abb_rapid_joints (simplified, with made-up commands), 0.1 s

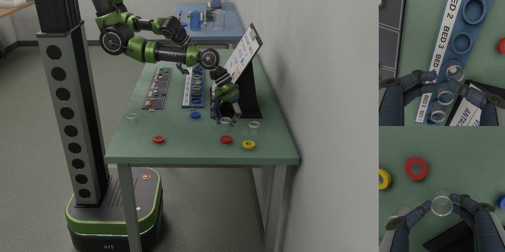R joints 10 9 77 -19 -50 -150, 572 -338 41, 0 0 -100, -84 54 0, 33, tips 0 -26 146, 12 23 147, -12 23 147. L joints -32 -11 104 -33 -63 -128, 426 73 70, 6 1 -100, 98 21 6, 17, tips 0 17 129, 12 -17 131, -12 -16 131. Torso joints 795. Base. Camera 500 -1462 655, -5 87 -49, 100 4 -2
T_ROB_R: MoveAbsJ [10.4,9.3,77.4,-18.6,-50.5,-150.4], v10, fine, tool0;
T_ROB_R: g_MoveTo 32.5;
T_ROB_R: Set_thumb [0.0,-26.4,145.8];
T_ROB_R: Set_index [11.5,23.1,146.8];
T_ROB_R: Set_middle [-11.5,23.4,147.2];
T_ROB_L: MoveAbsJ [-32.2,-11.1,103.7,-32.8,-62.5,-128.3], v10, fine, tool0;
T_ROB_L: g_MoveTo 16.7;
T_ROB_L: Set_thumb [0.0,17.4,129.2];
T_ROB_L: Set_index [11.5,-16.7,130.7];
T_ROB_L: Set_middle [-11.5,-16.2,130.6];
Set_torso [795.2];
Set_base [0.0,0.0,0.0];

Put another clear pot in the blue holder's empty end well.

T_ROB_R: MoveAbsJ [8.8,6.9,85.1,-23.4,-58.0,-142.0], v400, fine, tool0;
T_ROB_R: g_MoveTo 15.6;
T_ROB_R: Set_thumb [0.0,-15.4,142.8];
T_ROB_R: Set_index [11.5,18.1,145.8];
T_ROB_R: Set_middle [-11.5,16.4,145.2];
T_ROB_L: MoveAbsJ [-40.6,-16.5,109.1,-36.3,-67.3,-120.6], v400, fine, tool0;
T_ROB_L: g_MoveTo 17.7;
T_ROB_L: Set_thumb [0.0,17.9,129.2];
T_ROB_L: Set_index [11.5,-17.3,130.7];
T_ROB_L: Set_middle [-11.5,-16.7,130.6];
Set_base [0.0,0.1,0.0];
